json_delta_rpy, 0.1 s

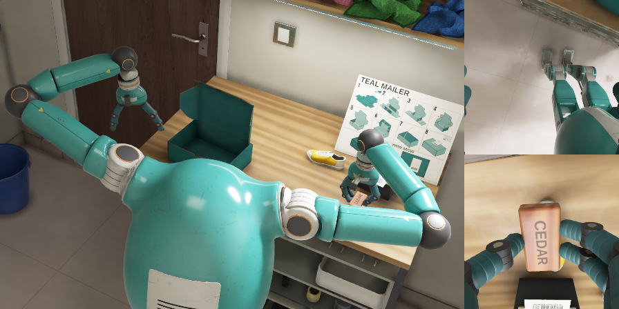R 303 -402 995, 8 -4 -100, 33 95 -1, 30, tips 0 -24 145, 12 23 147, -12 23 146. L 315 295 1111, 2 -10 -99, 5 -99 11, 126, tips 0 75 145, 12 -74 147, -12 -74 147. Base. Camera -1092 -248 2261, 76 13 -64, 22 -97 6

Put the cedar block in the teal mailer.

{"right": {"position": {"x": 3.7, "y": 7.4, "z": 0.3}, "grip": 0.12}}
